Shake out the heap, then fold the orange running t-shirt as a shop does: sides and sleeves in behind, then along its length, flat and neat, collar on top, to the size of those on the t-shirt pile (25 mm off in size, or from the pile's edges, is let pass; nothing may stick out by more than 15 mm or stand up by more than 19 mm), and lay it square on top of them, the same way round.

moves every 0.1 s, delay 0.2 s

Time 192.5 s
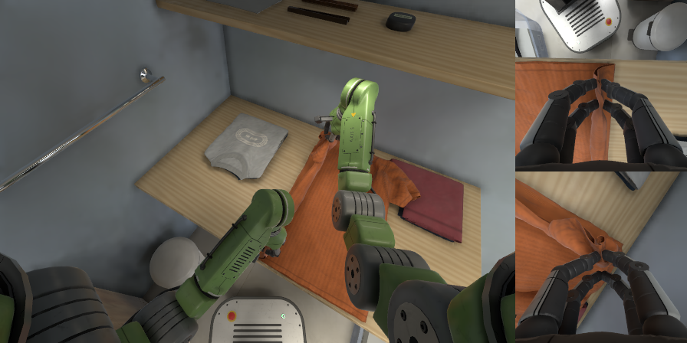C554 R569646404504593538501462593000t517493647i518508649m482505648r482496648e558617309 L508667307500600500414499551000t518503647i518488648m482491648r482507648e457627253 E500554

R474494512503515505500 L485499507
R476496511502513504500 L486499507
R478497509502511504500 L487499506
R483498507502509503500 L490499505
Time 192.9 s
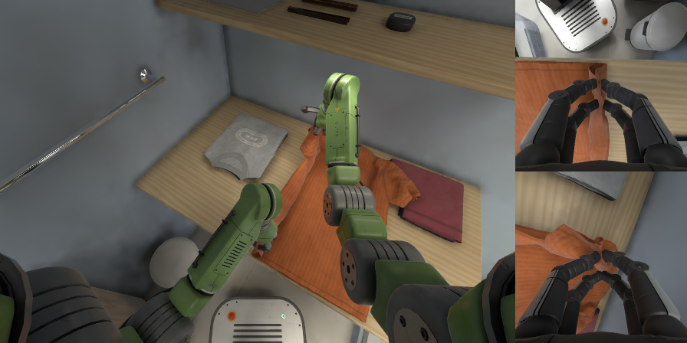C554 R559644409506592539523460589000t517493647i518508649m482505648r482496648e553614312 L502667310500600500414500551000t518503647i518488648m482491648r482507648e456627252 E500554

R489499504502506502500 L493500503
R494499501501503501500 L497500501
hold
L500499499
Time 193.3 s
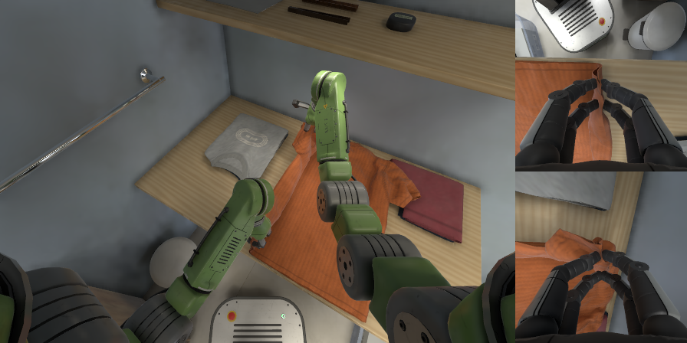C554 R554644412507591541533459585000t517493647i518508649m482505648r482496648e550613314 L499667312500600500414500551000t518503647i518488648m482491648r482507648e455626252 E500554

R500499499
hold
hold
R500499499
R501499499
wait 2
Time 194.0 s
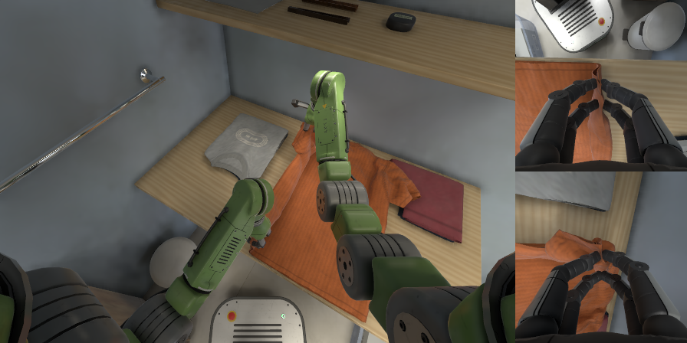C554 R554644412507591541533459585000t517493647i518508649m482505648r482496648e550613314 L499667312499600500414499551000t518503647i518488648m482491648r482507648e455626252 E500554

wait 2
R502499497 L501499498
R506499495499501500500 L503499497
R511500493 L505500496
R514501491498501501500 L507500495
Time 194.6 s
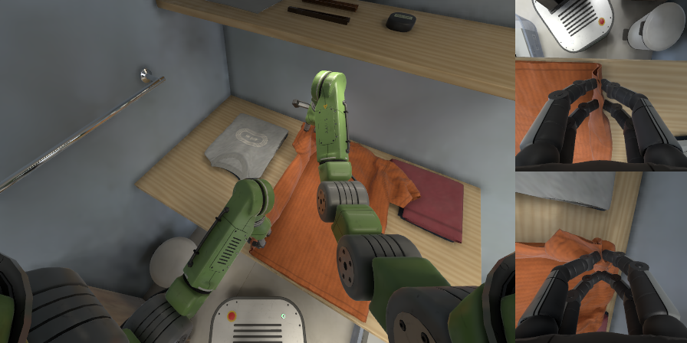C554 R555644411508591540533460585000t517493647i518508649m482505648r482496648e551614313 L499667311499600501414499551000t518503647i518488648m482491648r482507648e455626252 E500554

R516502489498501501500 L508500494
R518502489498501501500 L509500494
R518503488498501501500 L509501494500500499500
R518504488498501501500 L509501494
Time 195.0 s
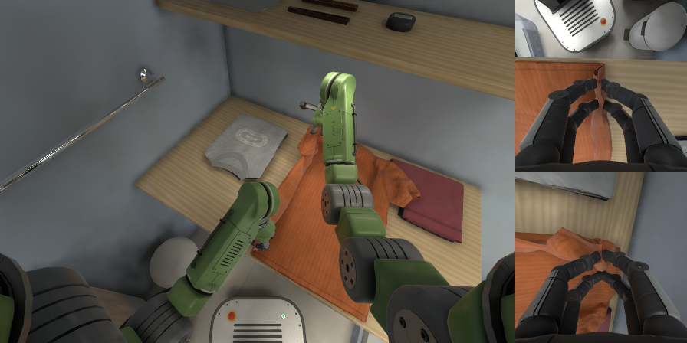C554 R562645407507592538535462586000t517493647i518508649m482505648r482496648e554615312 L502667309499600501414499551000t518503647i518488648m482491648r482507648e456627252 E500554

R517504489498501500500 L508500494
R516505489498501500500 L508500494
R516506489498502501500 L507501495
R516506490498502501500 L506502495
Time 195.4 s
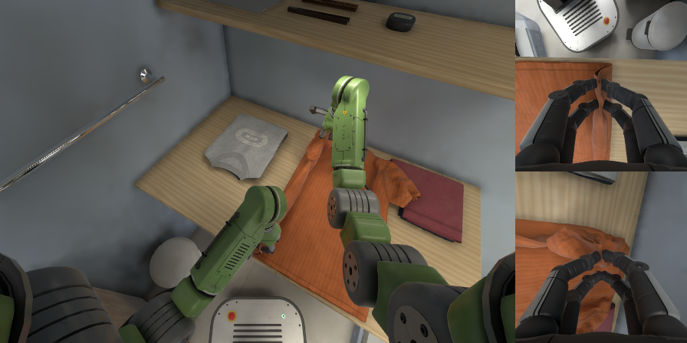C554 R569647403507593535536465586000t517493647i518508649m482505648r482496648e557617309 L506667307500600501414500551000t518503647i518488648m482491648r482507648e456627252 E500554

R515507490498501501500 L506502495
R514509490 L506503496499499499500
R515510490499501501500 L506504496
R514512490 L506506495500500500500
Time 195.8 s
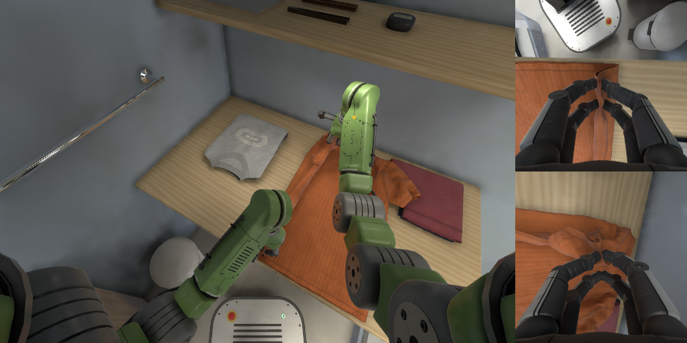C554 R576651399506594533538468587000t517494647i518508649m482505648r482496648e560619307 L509669306500600500414500550000t518503647i518488648m482491648r482507648e457628253 E500554

R514514491499501501500 L506506495
R513516491499501502500 L505507496
R512516492 L504507496
R510517492499501501500 L503507497
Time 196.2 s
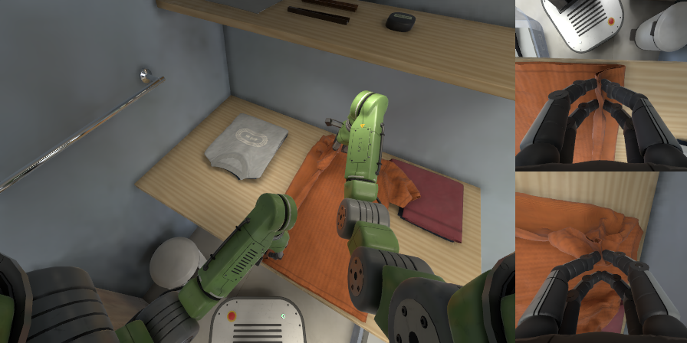C554 R582657395504595531540470586000t517494647i518508649m482505648r482496648e563622304 L512672304500600500414500550000t518503647i518488648m482491648r482507648e458630253 E500554

R509517493 L503507497
R508517493500500501500 L502507497
R507518494500500501500 L502507498
R506517495500500501500 L502507498
